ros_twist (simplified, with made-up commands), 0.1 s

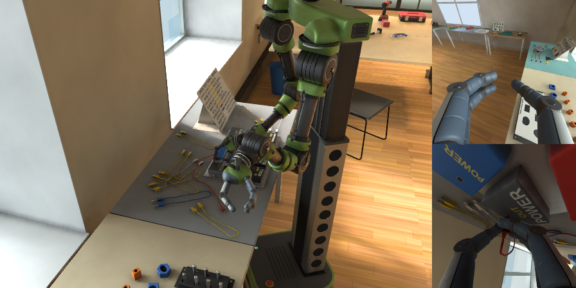R 369 -240 65, 69 1 -73, -33 90 -30, 0, tips 0 -10 144, 12 -2 141, -12 14 146. L 469 639 512, 15 92 -35, 98 -19 -8, 24, tips 0 21 145, 12 -20 146, -12 -20 146. Base. Camera 700 1493 1313, -16 -82 -55, -98 20 -2

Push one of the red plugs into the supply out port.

right_twist: {linear: {x: 0.000, y: 0.000, z: 0.000}, angular: {x: 0.00, y: 0.00, z: 0.00}}
right_gripper: {position: 0.000}
right_thumb: {thumb_x: 0.000, thumb_y: 0.013, thumb_z: -0.011}
right_index: {index_x: 0.000, index_y: -0.009, index_z: -0.011}
right_middle: {middle_x: 0.000, middle_y: -0.019, middle_z: -0.010}
left_twist: {linear: {x: 0.000, y: 0.000, z: 0.000}, angular: {x: 0.00, y: 0.00, z: 0.00}}
left_gripper: {position: 0.024}
left_thumb: {thumb_x: 0.000, thumb_y: 0.000, thumb_z: 0.000}
left_index: {index_x: 0.000, index_y: 0.000, index_z: 0.000}
left_middle: {middle_x: 0.000, middle_y: 0.000, middle_z: 0.000}
cmd_vel: {linear: {x: 0.000, y: 0.000}, angular: {z: 0.00}}
